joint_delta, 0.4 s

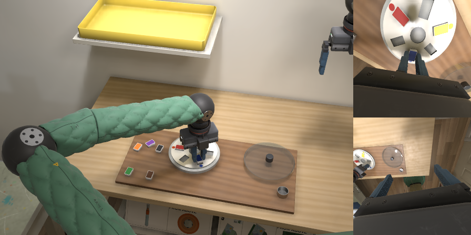R joints 122 35 -93 93 -63 104 -119, 739 -115 386, 0 0 -100, 0 -100 0, 110. L joints 122 51 -125 114 104 -74 77, 708 276 54, 0 0 -100, 38 -93 0, 18. Torso joints 467. Camera -256 251 1096, 74 7 -67, 7 -100 -2

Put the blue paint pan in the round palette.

L493499499502494505503498
